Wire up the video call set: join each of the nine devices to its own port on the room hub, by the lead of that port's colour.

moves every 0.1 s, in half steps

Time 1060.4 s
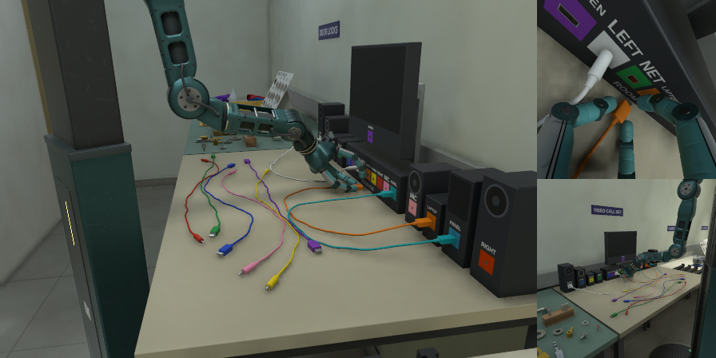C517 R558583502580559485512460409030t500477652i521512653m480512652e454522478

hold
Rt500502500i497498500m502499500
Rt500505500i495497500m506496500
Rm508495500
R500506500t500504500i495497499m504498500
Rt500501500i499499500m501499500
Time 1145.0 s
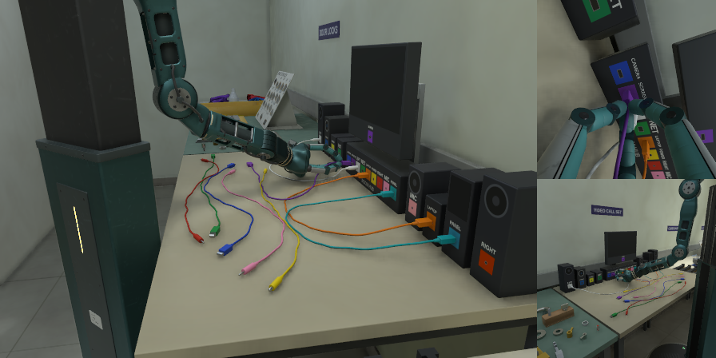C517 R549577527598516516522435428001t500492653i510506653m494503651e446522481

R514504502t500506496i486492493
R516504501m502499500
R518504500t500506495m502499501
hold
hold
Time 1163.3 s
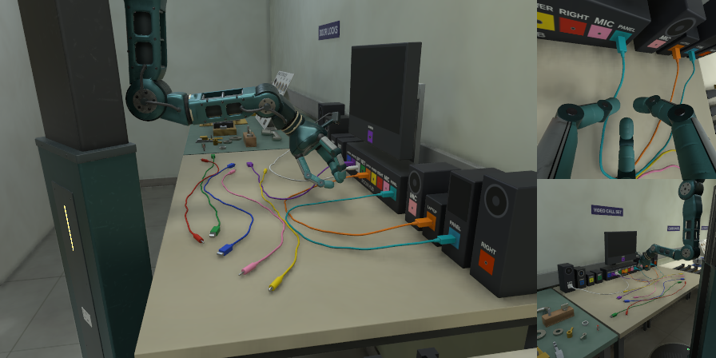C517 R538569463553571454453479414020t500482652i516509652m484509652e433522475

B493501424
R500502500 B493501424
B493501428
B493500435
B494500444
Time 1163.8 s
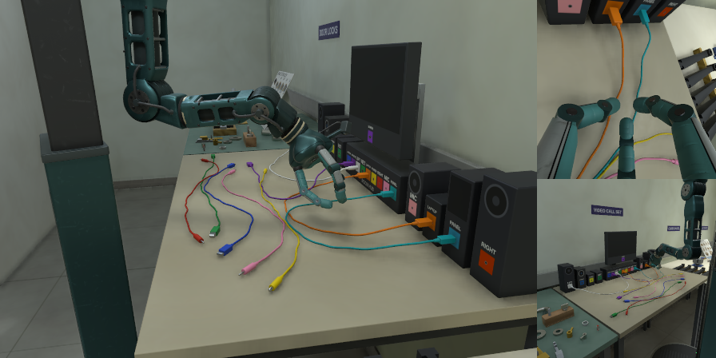C517 R532569432539571442432479430020t500482652i516509652m484509652e434522471

B496500455
B497500469
R502502504 B499500485
hold
hold
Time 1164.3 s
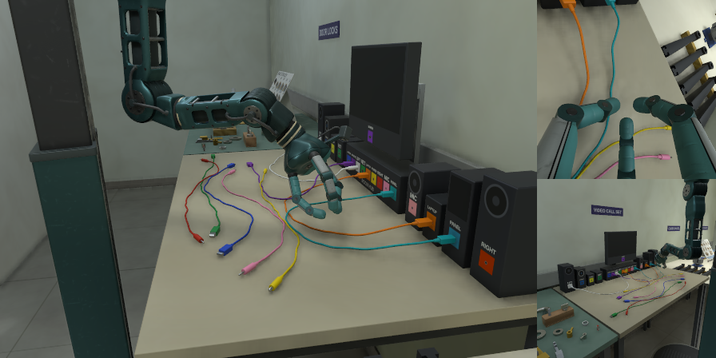C517 R527569421533571438425479437020t500482652i516509652m484509652e434522470

hold
hold
hold
R495504494504504500500
R490504485510510502500
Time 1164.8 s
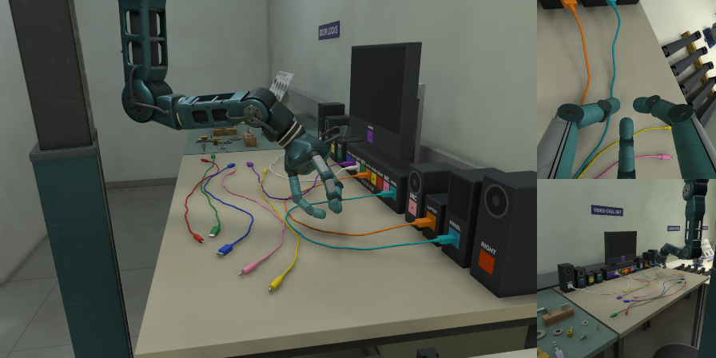C517 R527569422533571438425480437020t500482652i516509652m484509652e434522470

R486506476514514502500
R483506471516518501500
R476506465521522503500
R472506463526526503500
R470506459526526503500
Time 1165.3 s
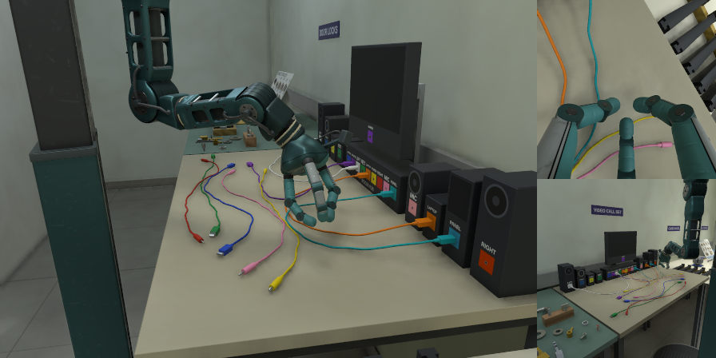C517 R522570415523581446417487446020t500482652i516509652m484509652e438522469

R471508456526526503500
R471510456526526503500
R469512457526528503500
R469514457526528503500
R468516458526526503500
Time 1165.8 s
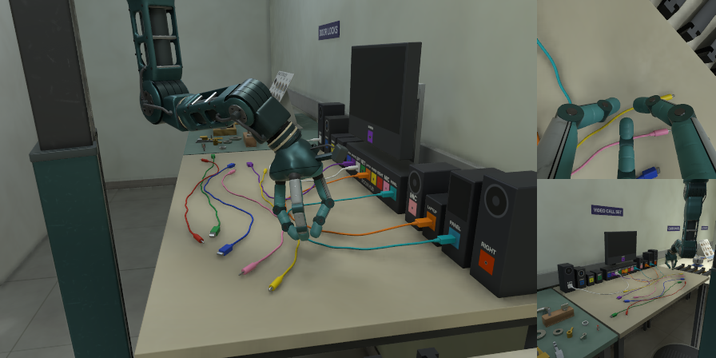C517 R513573403509593465405497468020t500482652i516509652m484509652e445522464

R468516458526526503500
R468516458526526503500
R469518457526526503500
R470518459524524503500
R473518464521522503500
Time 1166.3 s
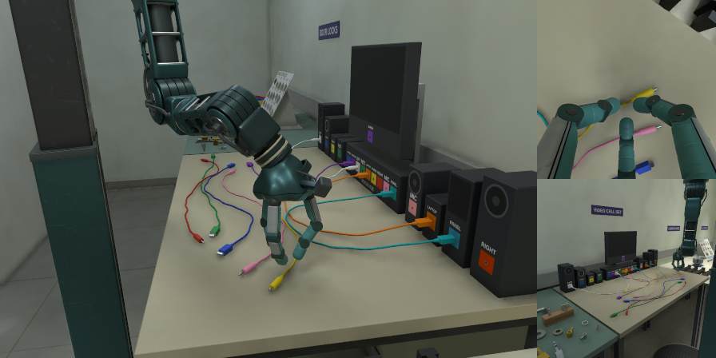C517 R505577393501599487400500491020t500482652i516509652m484509652e451521454

R477516471519518502500
R481514480514514502500
R487510487510510502500
R492506493
R498502496500502500500
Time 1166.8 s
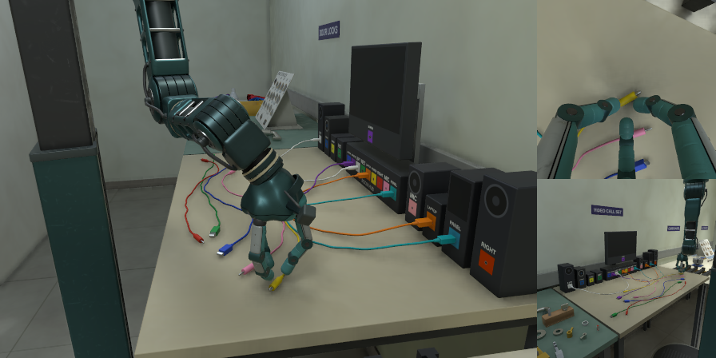C517 R500580388499600499400499502020t500482652i516509652m484509652e453520447

hold
hold
Ri507504500
hold
Ri507504500
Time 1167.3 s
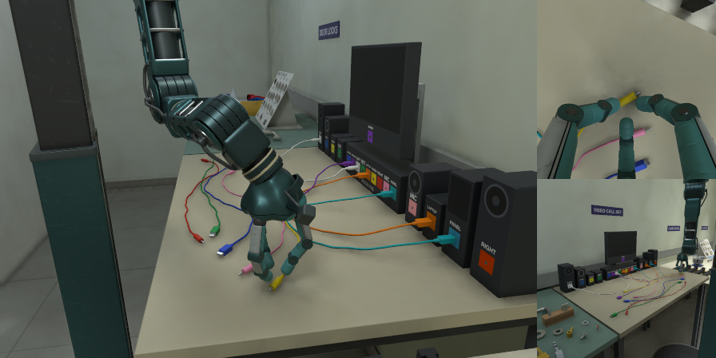C517 R500580388499600499400499503024t500482652i521512652m484509652e453520448

Ri505503500
hold
hold
hold
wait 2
R504512503498494501500
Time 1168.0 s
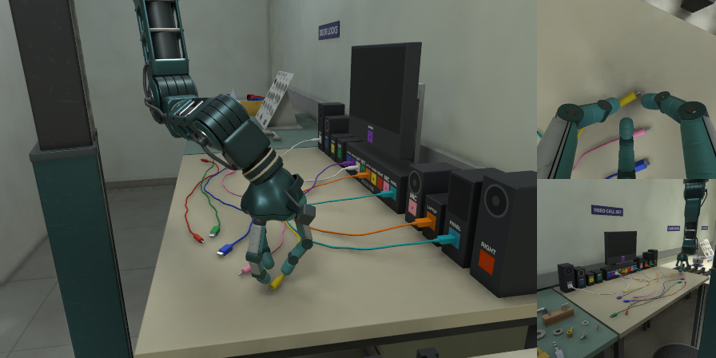C517 R500580388499600499400499503027t500482652i525515652m484509652e453520448

R507520505498488501500
R506520504498490501500
R503516501
R498512501
R498510501
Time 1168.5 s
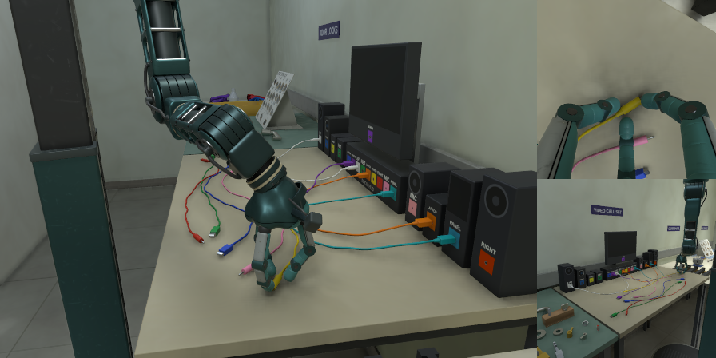C517 R501584388499600497400498497028t500482652i526515652m484509652e453520447

Ri499500501
R500506500
Ri499499501
hold
Ri499499499
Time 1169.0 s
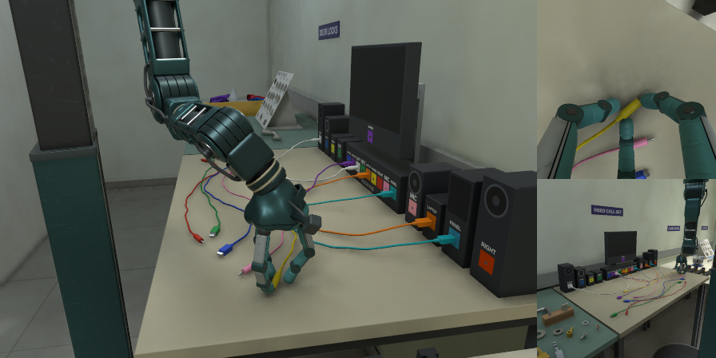C517 R501584388499600497400499497027t500482652i525515653m484509652e453520447

hold
Rt500508500i500500499m506497501
hold
Ri502501500m506497501
Rt500504500i502501500m506496500
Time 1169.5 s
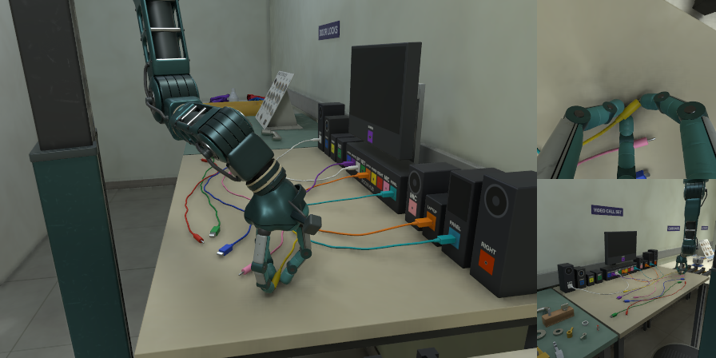C517 R501584389499600497400498497021t500488653i525515652m487507654e453520447

Rt500506498m506496499
Rt500508497i500500501m508496498
Rt500509496i499500500m508495497
Rt500507496
Rt500499500i498499500
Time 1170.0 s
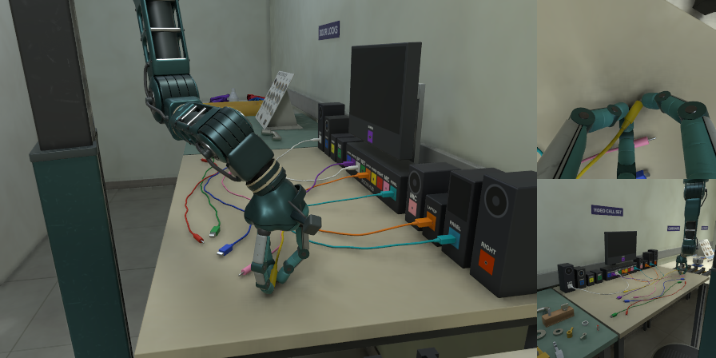C517 R501584388499600497400498497013t500494651i526515653m492505654e453520447

Rt500496501
Ri498499500
Rt500498501i499500500
hold
hold
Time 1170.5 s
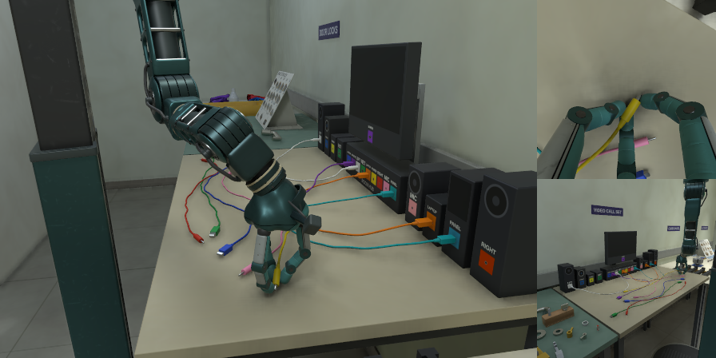C517 R501584388499600497400498497014t500490652i525514653m494503653e453520447

hold
hold
hold
hold
hold
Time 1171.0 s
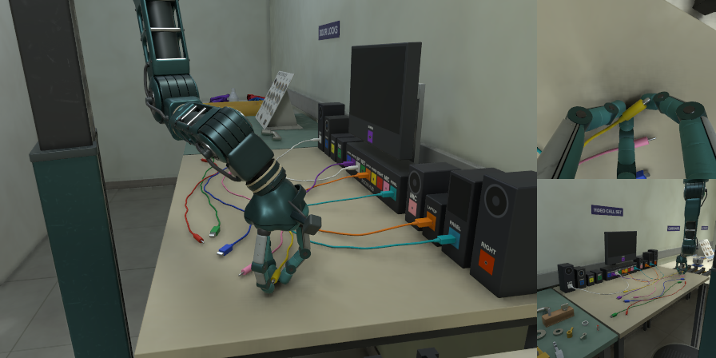C517 R501584388499600497400499497014t500490653i525514653m494503653e453520447

Rt500492500i508505500m494503500
hold
Rt500494500i507504500m494503500
Rm494503500
hold
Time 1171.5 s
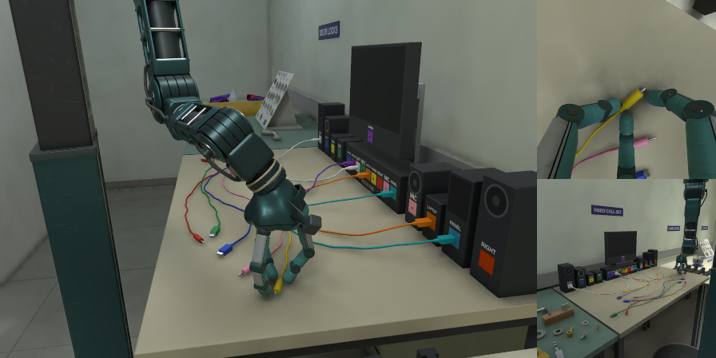C517 R501584388499600497400499497030t500482653i533519653m488507653e453520447

hold
Rm498501500
hold
hold
R500496500
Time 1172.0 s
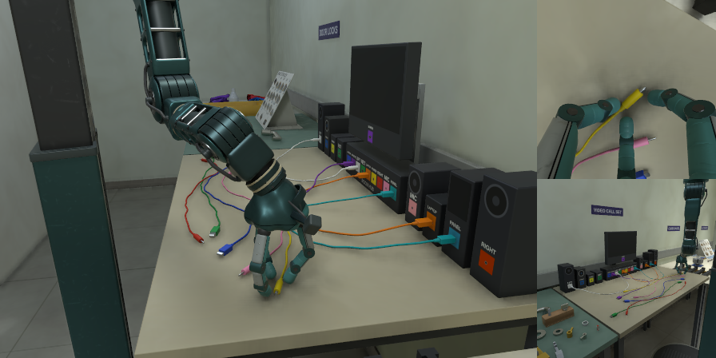C517 R501584388499600497400499497033t500482653i533519653m485509653e453520447

R500490500
R500486500
R500484500
R500490500
hold
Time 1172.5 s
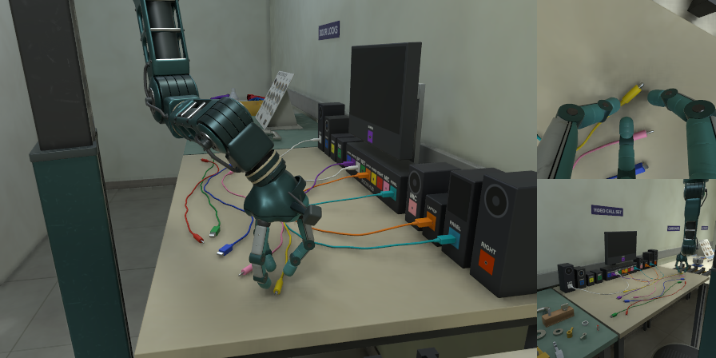C517 R501581389499600497400499497033t500482653i533519653m485509653e453520447

R500502500
hold
R500502500500496500500
R502504499500484500500
R504506498498470501500
R504508498498464501500
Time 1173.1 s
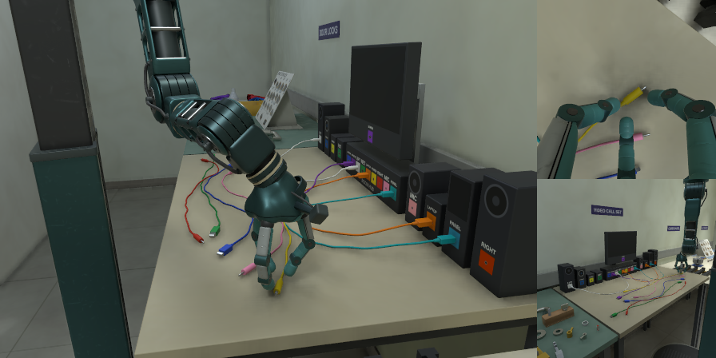C517 R502581388499600496402498482033t500482653i533519653m485509653e454519446

R504510500500464500500
R502512499500476500500
R500512500
R500510500
R500508500
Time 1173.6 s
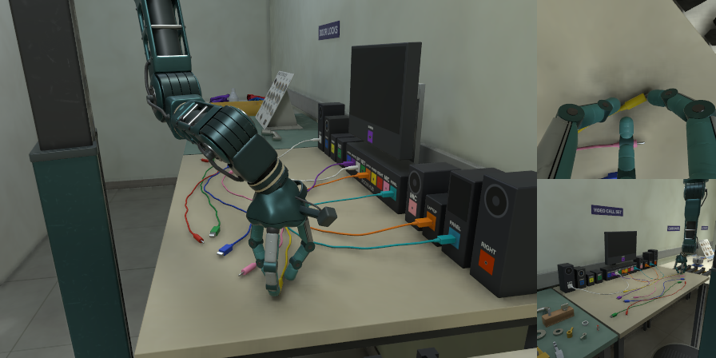C517 R502584388499600496405498469033t500482653i533519653m485509653e455518443

R500508500
hold
Ri500500499
R501504502
hold
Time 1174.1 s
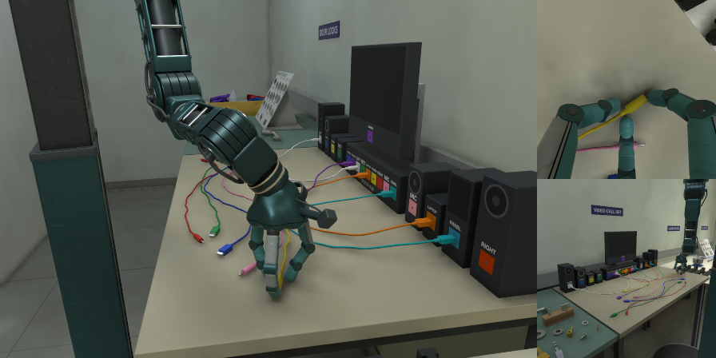C517 R502584388499600496405498469033t500482653i534519652m485509653e455518443

hold
hold
Rt500508500m506497500
Ri499500501
Rm506497500
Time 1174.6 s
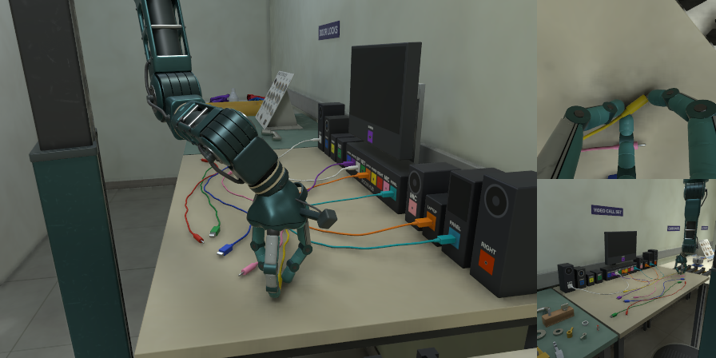C517 R502584388499600496405498469025t500489653i534520652m489506653e455518443

Ri499499502m505497500
hold
Ri498499501
Ri498499499
Ri499499498m501499499
